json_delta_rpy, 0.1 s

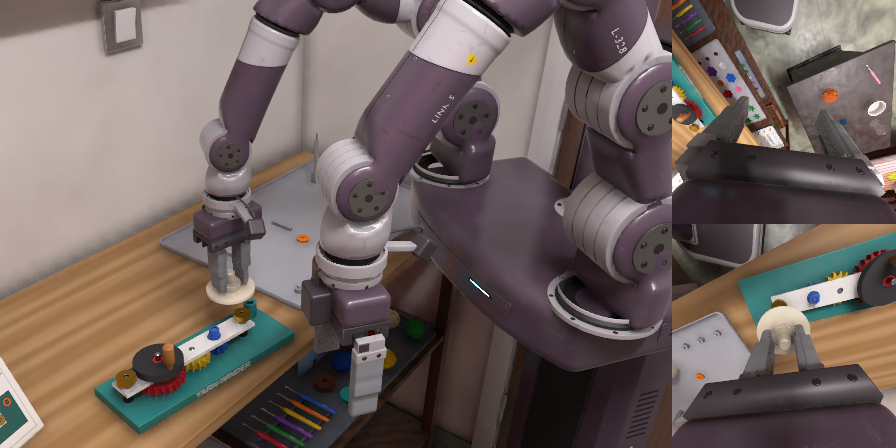R 412 -215 116, -1 -1 -100, 92 39 -1, 31. L 378 169 233, 0 0 -100, 0 100 0, 94. Base. Camera 623 717 743, -33 -81 -48, -93 36 5

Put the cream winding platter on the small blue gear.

{"right": {"position": {"x": 11.6, "y": 14.8, "z": -8.1}, "grip": 0.20}}
